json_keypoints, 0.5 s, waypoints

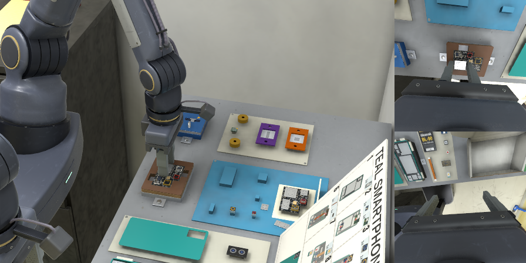R 347 -394 229, 0 0 -100, 0 -100 0, 110. L 367 136 32, 0 0 -100, 3 -100 0, 32. Base. Camera 711 -809 879, -22 76 -60, 96 28 0
{"right": {"points": [347.7, -394.2, 349.3, 347.5, -329.1, 229.4, 347.5, -459.1, 229.2]}, "left": {"points": [367.3, 135.7, 152.0, 367.9, 109.7, 31.9, 366.3, 161.8, 32.0]}, "base": [0.0, 0.0, 0.000]}

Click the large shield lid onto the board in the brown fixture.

{"right": {"points": [348.1, -394.8, 349.0, 348.0, -329.7, 229.0, 347.9, -459.7, 228.9]}, "left": {"points": [365.6, 136.2, 157.0, 367.1, 110.5, 37.0, 366.0, 161.8, 37.0]}, "base": [-0.1, 0.0, 0.000]}
